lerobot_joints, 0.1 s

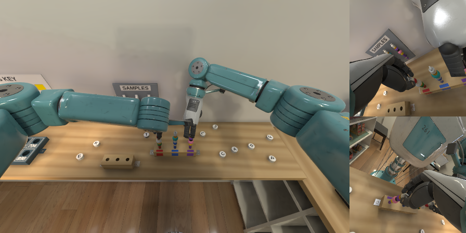R joints 87 12 -84 61 116 -101 -106, 456 -62 142, 0 0 -100, -93 37 0, 11, tips 15 33 124, 24 58 126, 7 59 125. L joints 90 21 -94 116 48 -101 111, 452 63 143, 0 0 -100, -95 -31 0, 10, tips 15 -34 124, 24 -59 126, 6 -59 125. Torso joints 348. Base. Head 0 45. Camera 136 0 547, 71 0 -71, 0 -100 0
{"right_j1.pos": 86.9, "right_j2.pos": 12.3, "right_j3.pos": -84.3, "right_j4.pos": 61.0, "right_j5.pos": 116.0, "right_j6.pos": -101.0, "right_j7.pos": -106.4, "right_grip.pos": 11, "right_thumb_x.pos": 15.3, "right_thumb_y.pos": 33.2, "right_thumb_z.pos": 124.3, "right_index_x.pos": 24.1, "right_index_y.pos": 58.4, "right_index_z.pos": 125.8, "right_middle_x.pos": 6.6, "right_middle_y.pos": 59.0, "right_middle_z.pos": 125.3, "left_j1.pos": 90.1, "left_j2.pos": 21.4, "left_j3.pos": -94.3, "left_j4.pos": 116.0, "left_j5.pos": 48.4, "left_j6.pos": -100.9, "left_j7.pos": 111.0, "left_grip.pos": 11, "left_thumb_x.pos": 15.5, "left_thumb_y.pos": -33.9, "left_thumb_z.pos": 124.5, "left_index_x.pos": 24.0, "left_index_y.pos": -59.2, "left_index_z.pos": 125.5, "left_middle_x.pos": 6.2, "left_middle_y.pos": -59.2, "left_middle_z.pos": 125.2, "t1.pos": 348.3, "forward.pos": 0.0, "left.pos": 0.0, "turn_left.pos": 0.0, "pan.pos": 0.0, "tilt.pos": 45.0}

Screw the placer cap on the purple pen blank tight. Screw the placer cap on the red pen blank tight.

{"right_j1.pos": 85.7, "right_j2.pos": 18.6, "right_j3.pos": -83.4, "right_j4.pos": 68.7, "right_j5.pos": 117.0, "right_j6.pos": -91.3, "right_j7.pos": -92.0, "right_grip.pos": 7, "right_thumb_x.pos": 15.3, "right_thumb_y.pos": 35.2, "right_thumb_z.pos": 123.3, "right_index_x.pos": 24.0, "right_index_y.pos": 56.5, "right_index_z.pos": 125.6, "right_middle_x.pos": 6.6, "right_middle_y.pos": 58.0, "right_middle_z.pos": 124.3, "left_j1.pos": 90.9, "left_j2.pos": 27.3, "left_j3.pos": -95.9, "left_j4.pos": 120.0, "left_j5.pos": 45.7, "left_j6.pos": -89.4, "left_j7.pos": 97.4, "left_grip.pos": 5, "left_thumb_x.pos": 15.5, "left_thumb_y.pos": -39.9, "left_thumb_z.pos": 122.5, "left_index_x.pos": 23.0, "left_index_y.pos": -56.2, "left_index_z.pos": 124.5, "left_middle_x.pos": 6.2, "left_middle_y.pos": -57.2, "left_middle_z.pos": 124.2, "t1.pos": 349.5, "forward.pos": -0.1, "left.pos": 0.0, "turn_left.pos": 0.0, "pan.pos": 0.0, "tilt.pos": 45.0}
